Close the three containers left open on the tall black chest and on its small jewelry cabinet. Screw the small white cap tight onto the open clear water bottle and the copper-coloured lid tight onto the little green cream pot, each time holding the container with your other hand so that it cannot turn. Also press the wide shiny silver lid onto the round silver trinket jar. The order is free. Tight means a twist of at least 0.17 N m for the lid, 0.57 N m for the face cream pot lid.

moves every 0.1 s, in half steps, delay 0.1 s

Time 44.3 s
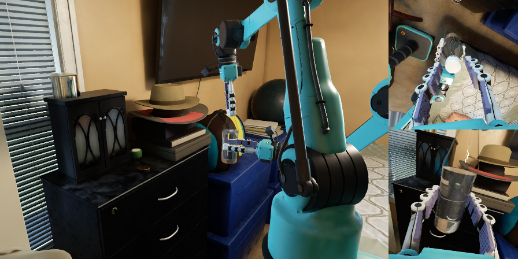C517 R533585493409500542542500591059e608523387 L532550493511599500495500600050e546467389

hold
hold
L499496496503508508500
L501496494507518514500
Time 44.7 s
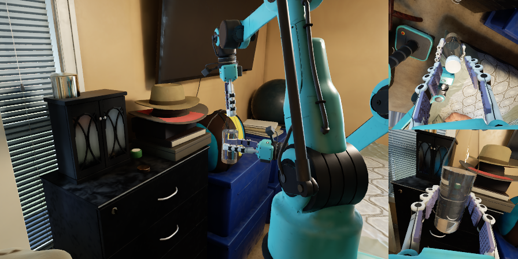C517 R533585493409500542542500591059e608523387 L532550493510599500496500600050e546467389

L503498493512534528500
L504498492517548539500
L504498492522558546500
L504498492521564549500
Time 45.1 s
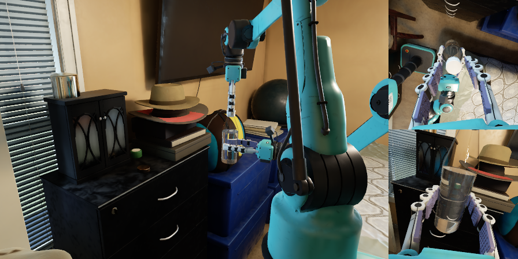C517 R533585493409500542542500591059e608523387 L532551493493599508520493598050e549465383

L503498493522566550500
L503498493522564550500
L504498495522564550500
L505498494521560549500
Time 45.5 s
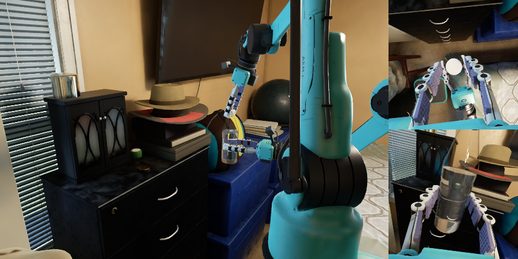C517 R533585493409500542542500591059e608523387 L532551492472592527556493583050e552462373

L505496494518552541500
L504496495514538531500
L501496494508524519500
hold
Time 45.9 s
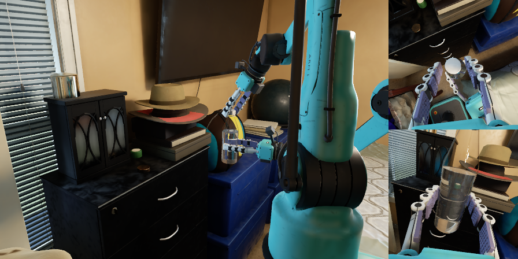C517 R533585493409500542542500591059e608523387 L533552492463582543575500566050e553461366

hold
hold
hold
L501494494502500499468
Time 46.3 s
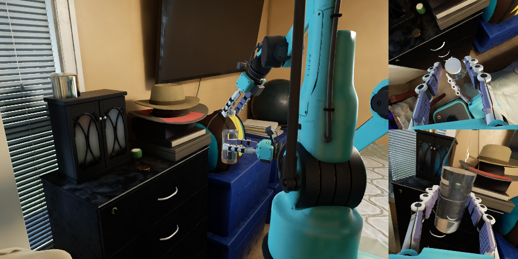C517 R533585493409500542542500591059e608523387 L533552492463582544576501564050e553461366

hold
hold
hold
hold
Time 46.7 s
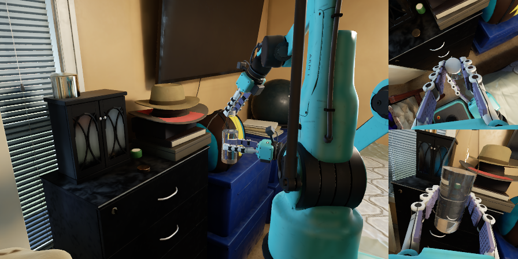C517 R533585493409500542542500591059e608523387 L533551492463582544576500564030e553461365

hold
hold
hold
R502494496500500500521
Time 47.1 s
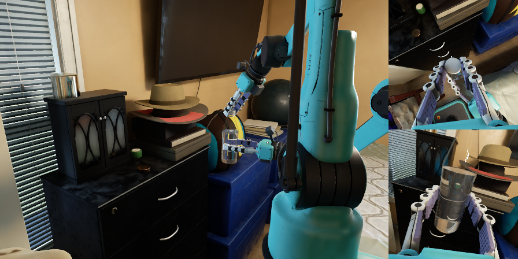C517 R533585493409500542542500591059e608523387 L533551492463582544577500564029e553461365

hold
hold
R499496496
hold
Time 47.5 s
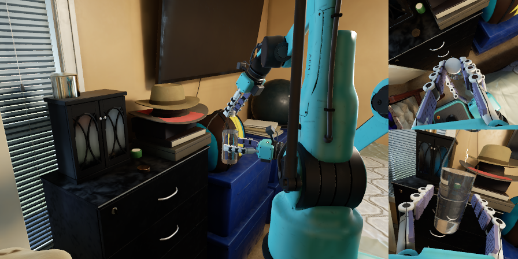C517 R533585493409500542542500591080e608523387 L533552492463582544576500564029e553461365

hold
hold
hold
R502496496500500500536 L493492500
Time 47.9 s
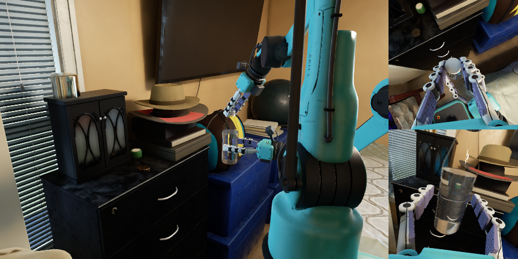C517 R533585493409500542542500591080e608523387 L533552492463582544576500564029e553461365

L480492506
L458488517
L436486524
L416484526500498500500
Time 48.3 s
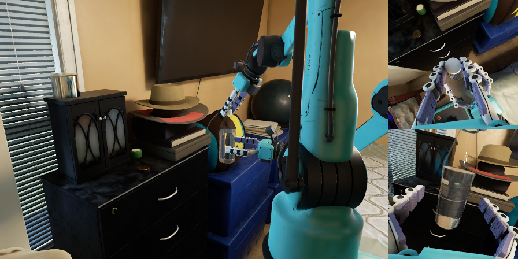C517 R534585493409500542542500591116e608523387 L527551495463582544576500564029e552461368

L402484523501496502500
L389484508501492502500
L382488491501490502500
L375494474501486502500
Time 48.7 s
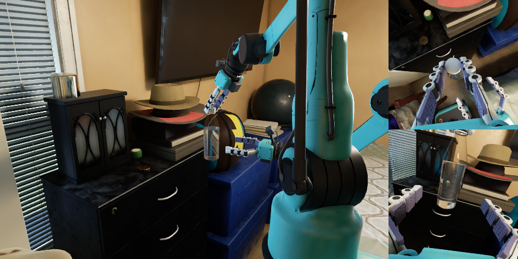C517 R533585493409500542542500591116e608523387 L513550498462582543575500566029e551462371

L371500460501484502500
L369504454501482502500
L369504449501480502500
L369504449500480500500
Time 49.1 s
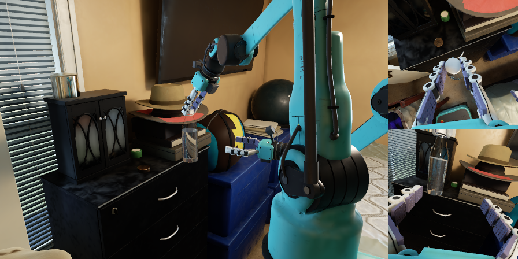C517 R533585493409500542542500591116e608523387 L489551492458582539568499573029e547462372

R501496497 L369504449498480501500
L367504450498480501500
L367504450499480503500
L367504450501482502500
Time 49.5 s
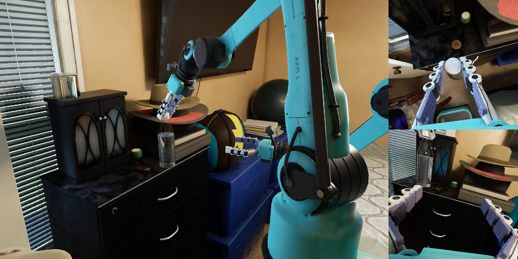C517 R533585493409500542542500591116e608523387 L467553485454582534559500580029e542463375

L369504449501482502500
L369504449501482502500
L370504451501480502500
L373506456500482500500
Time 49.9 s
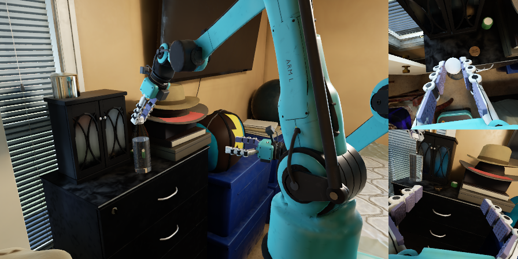C517 R533585493409500542542500591116e608523387 L445555477451582529551499586029e535465378

L379512464500484500500
L389520483500488500500
L402528502499490503500
L415536521
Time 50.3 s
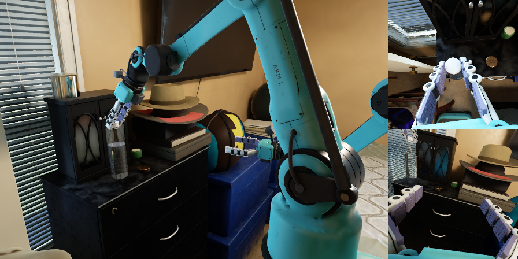C517 R533585493409500542542500591116e608523387 L426559474449582525544500590029e526470384

L427540531
L440540533
L451536528
L465528519
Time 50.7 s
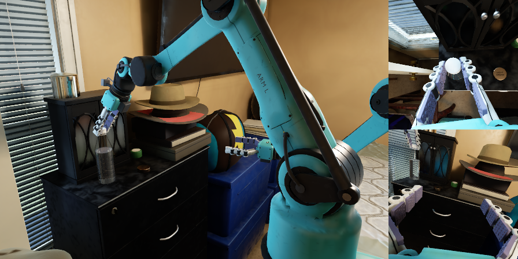C517 R533585493409500542542500591116e608523387 L414566480448582524543500590029e517477392

L476522511
L486514505
L493506500
L496500498
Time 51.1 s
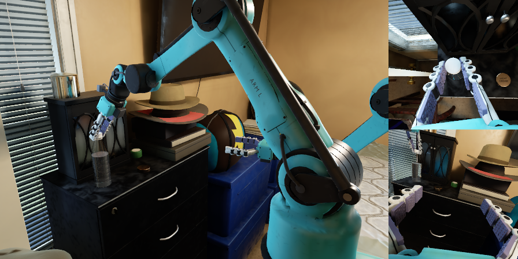C517 R533585493409500542542500591116e608523387 L411570482448582524543500590029e513480395

hold
hold
hold
L501498497500500500534
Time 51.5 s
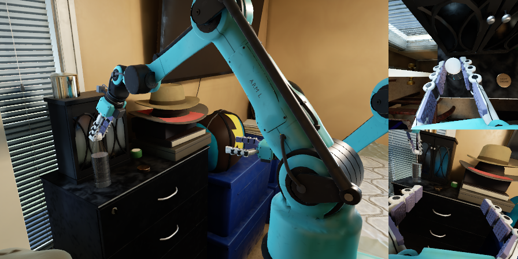C517 R533585493409500542542500591116e608523387 L411570482448582524543500590029e513481395

hold
hold
hold
hold
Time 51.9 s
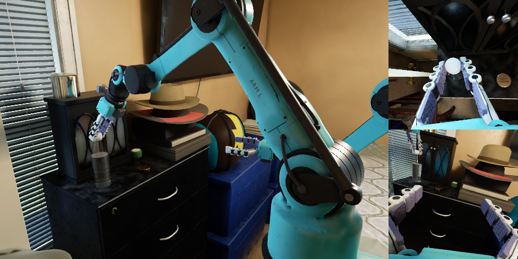C517 R533585493409500542542500591116e608523387 L411570482448582524543500590029e513481395

hold
hold
hold
hold
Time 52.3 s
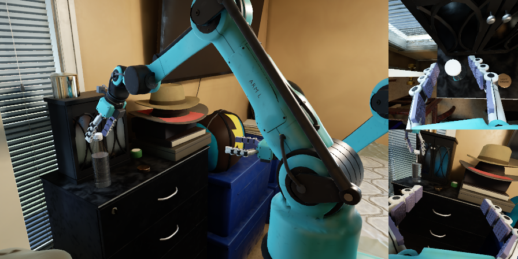C517 R533585493409500542542500591116e608523387 L411571482448582524543500590064e513481395

hold
hold
hold
hold
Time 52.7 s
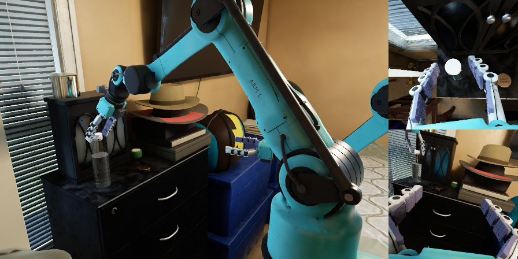C517 R533585493409500542542500591116e608523387 L411571482448582524543500590064e513481395

hold
L505486494
L513476491502500499500
L527460489504496499500
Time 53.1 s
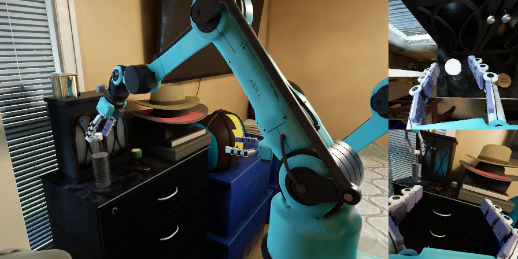C517 R533585493409500542542500591116e608523387 L411570482448582524543500590064e513481395

L540450487509490496500
L553452493522476493500
L562462499534460486500
L568482511550442481500
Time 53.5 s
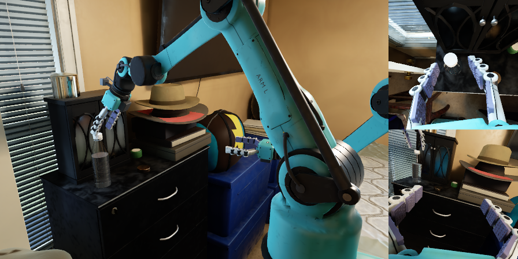C517 R533585493409500542542500591116e608523387 L419563481448581527532490594064e520475390

L572500524561428475500
L574512530568420473500
L575516531572416470500
L574522534572414468500
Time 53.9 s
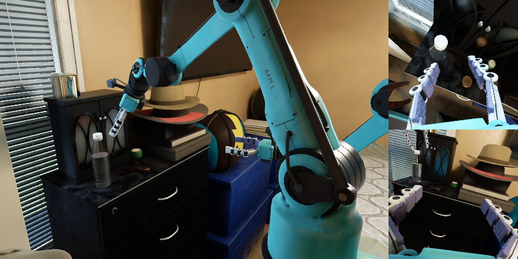C517 R533585493409500542542500591116e608523387 L430564486447578533489454588064e525472389

L570528539573414465500
L562538548575416461500
L554550555576420458500
L547560562576422455500
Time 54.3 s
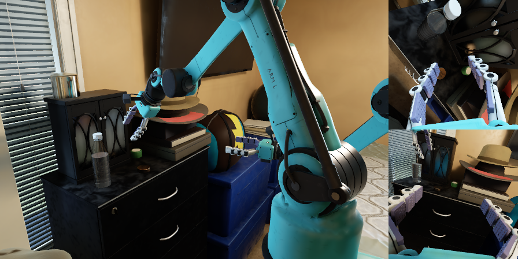C517 R533585493409500542542500591116e608523387 L441570493445574539443432547064e527473393

L545566566577424453500
L545568569577424453500
L543568570577426453500
L537568572575428454500
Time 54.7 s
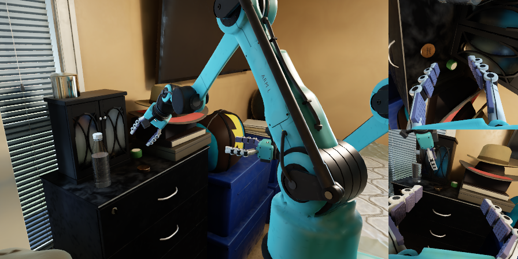C517 R533585493409500542542500591116e608523387 L448582505445569547419443488064e525479402

L530570576572432453500
L516572584566438455500
L504574591561446458500
L487572594548456465500
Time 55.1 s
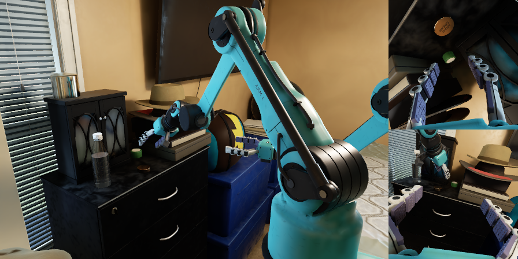C517 R533585493409500542542500591116e608523387 L451594519443564552422477442064e523491415

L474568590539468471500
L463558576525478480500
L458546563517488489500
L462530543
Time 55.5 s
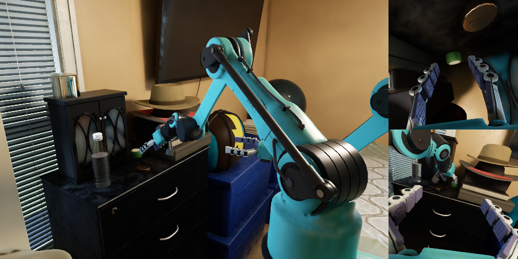C517 R533585493409500542542500591116e608523387 L446605533443562554430499428064e519505424

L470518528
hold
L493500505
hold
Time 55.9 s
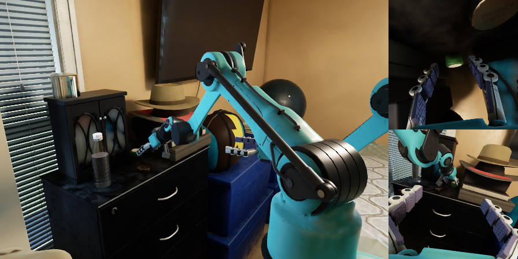C517 R533585493409500542542500591116e608523387 L443608537443561555431500428064e517511426

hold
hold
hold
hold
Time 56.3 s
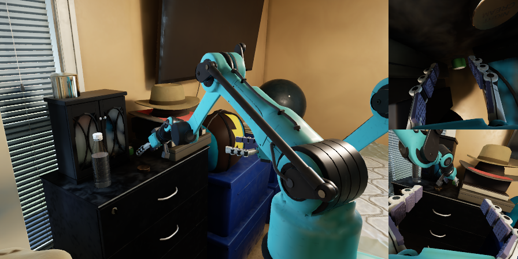C517 R533585493409500542542500591116e608523387 L442608537443561555431500428064e517511426

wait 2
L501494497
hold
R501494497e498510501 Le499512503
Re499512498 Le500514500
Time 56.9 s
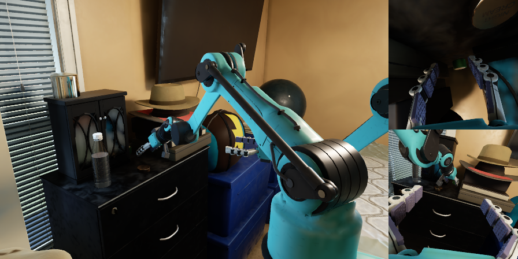C517 R533585493409500542542500591116e608523387 L442608537443561555431500428064e517511426

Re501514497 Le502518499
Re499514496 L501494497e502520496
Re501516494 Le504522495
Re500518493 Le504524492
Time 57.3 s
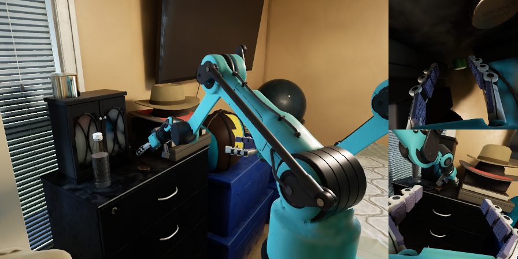C517 R533585493409500542542500591116e608524386 L442608537443562555431500428064e517513425

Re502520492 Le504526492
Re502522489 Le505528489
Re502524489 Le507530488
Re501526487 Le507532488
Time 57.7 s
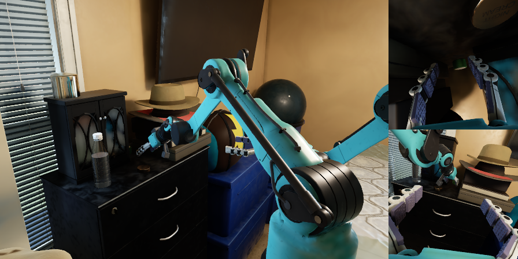C517 R533585493409500542542500591116e609526383 L442608537443562555431500428064e519516423

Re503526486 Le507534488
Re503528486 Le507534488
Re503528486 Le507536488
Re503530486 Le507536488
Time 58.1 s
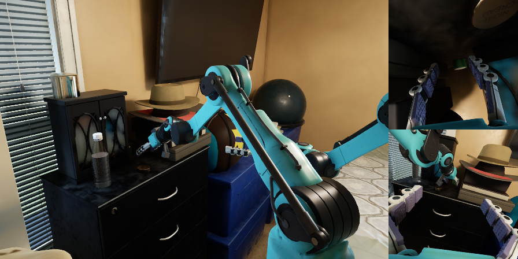C517 R533585493409501542542500591116e609529381 L442608537443562555431500428064e520520420

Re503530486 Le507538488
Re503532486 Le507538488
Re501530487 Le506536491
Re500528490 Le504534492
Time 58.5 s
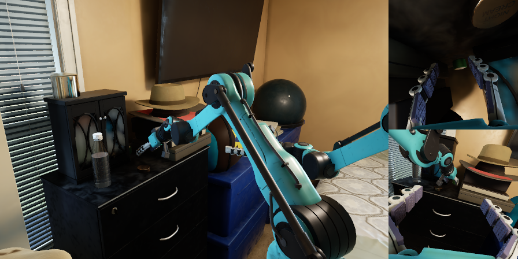C517 R533585493409501542542500591116e610533378 L442608537443562555431500428064e521525417

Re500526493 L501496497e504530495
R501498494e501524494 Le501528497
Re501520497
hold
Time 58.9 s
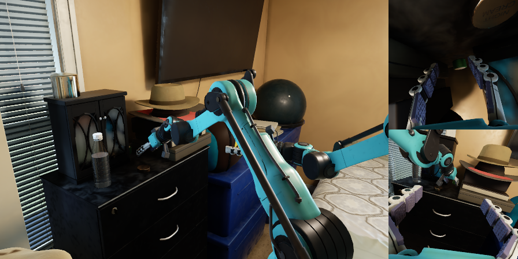C517 R533585493409500542542500591116e610535376 L442608537443562555431500428064e522527416

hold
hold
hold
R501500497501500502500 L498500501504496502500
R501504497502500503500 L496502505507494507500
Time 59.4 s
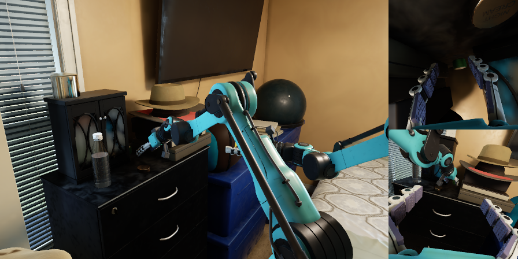C517 R533585493409500542542500591116e611536375 L442608537443561555431500428064e522529415

R501512497503500505500 L490508514513490515500
R501518497505500507500 L484512523516488520500
R501524497504500509500 L473512531518490519500
R499526498505500511500 L462512536513492515500
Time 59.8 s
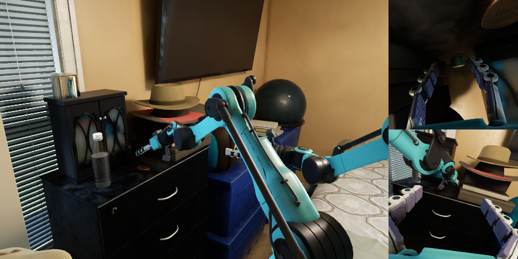C517 R533588493409496542542500591116e610539377 L440611541435551556435500424064e522533419

R499528498505500511500 L449510539
R499528496505500511500 L442508542
R501526497505500511500 L439508542
R501528497505500511500 L439506542
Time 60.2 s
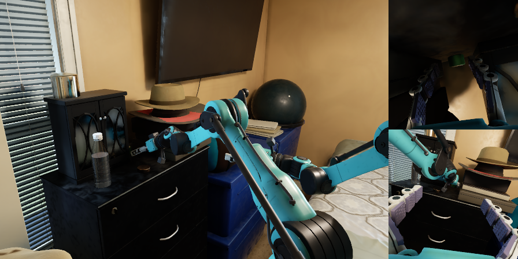C517 R533593493410489542542500591116e609544380 L431613549432547556437500423064e518544425

R501528497506500513500 L444506538
R501528497506500513500 L450504534
R501528497505500511500 L454502529
R501526497505500511500 L459500525
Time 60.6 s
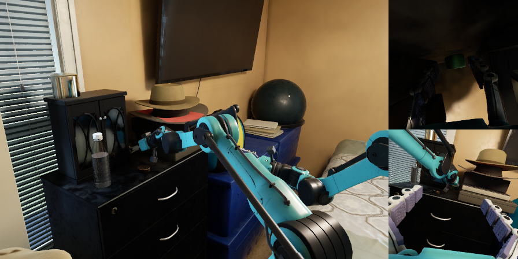C517 R533598493411482542542500591116e608551384 L422614555432547556437500423064e514555428

R499526496507498510500 L461498521
R501524497507498510500 L469498519
R501518497 L477498513
R501512497502500506500 L487496506
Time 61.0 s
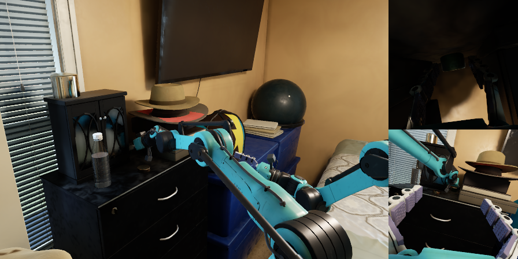C517 R533602493412476540542500591116e608558386 L416615559432547556437500423064e511566430

L493494500
hold
hold
hold
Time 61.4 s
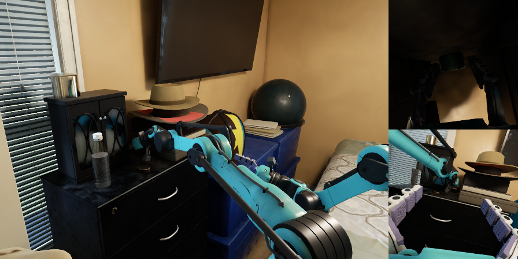C517 R533603493412474540542500591116e607560387 L415615560432547556437500423064e511568431

L502496496502500499475
hold
hold
hold
hold
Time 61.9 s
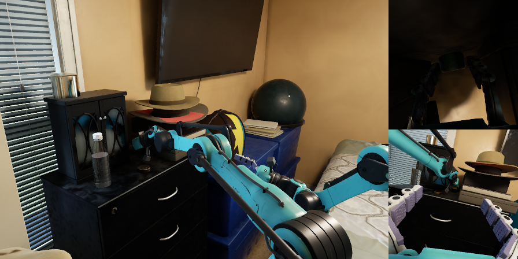C517 R533603493412474540542500591116e607560387 L415615560432547556436501423052e511568431

hold
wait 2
L504494495
L507492493
L515488487
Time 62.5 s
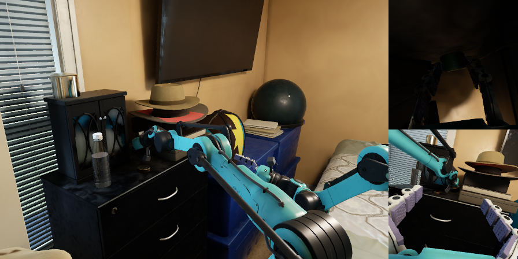C517 R533603493412474540542500591116e607560387 L416615560432547556437501423052e511567431

R502496496 L524486481
L534482475
L545480467
L557478459
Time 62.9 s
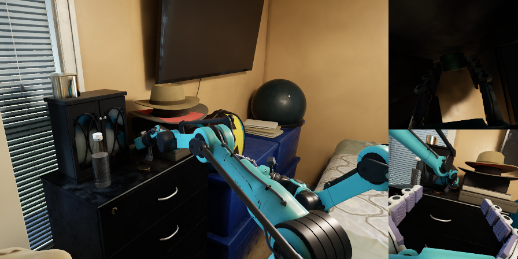C517 R533603493412474540542500591116e607560387 L420613556432547556437501423052e513557429

L565480453
L570480447
L574480445
L575480444
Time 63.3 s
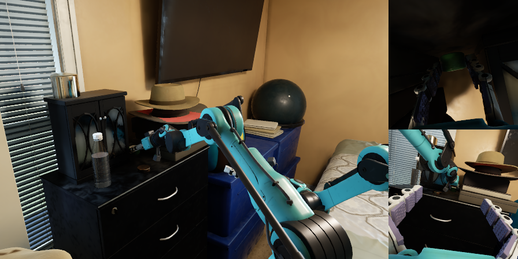C517 R533603493412474540542500591116e607560387 L431611549432547556436501423052e519542424

L578478444500502500500
L581474442500506500500
L588468440500514500500
L596462435500526500500
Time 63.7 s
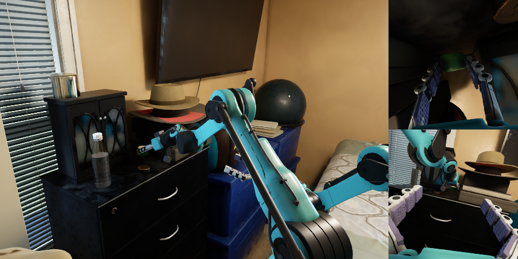C517 R533604493412474540542500591116e607560387 L444607540434547559434501425052e525530417

L604456429498536501500
L612456426500546500500
L616460426500554500500
L617468427499562498500
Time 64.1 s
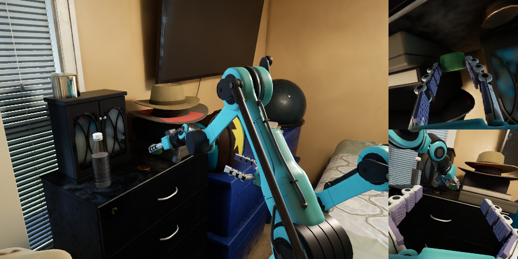C517 R533603493412474540542500591116e607560387 L462602529449547572419500442052e530516404

L619474429500568500500
L621478429500574500500
L624478430503578501500
L628478429503582501500
